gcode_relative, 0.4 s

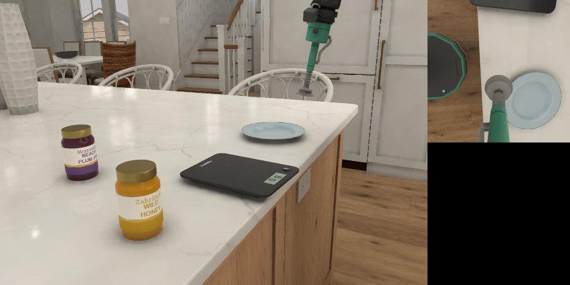R 428 124 1071, 16 6 -99, 98 7 16, 40. Camera 148 1043 1247, 49 -82 -30, -86 -50 -3

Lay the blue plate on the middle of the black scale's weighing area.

G91 G1 X59.2 Y-58.6 Z-39.3 A0.9 B-2.0 C-9.8 S40.0
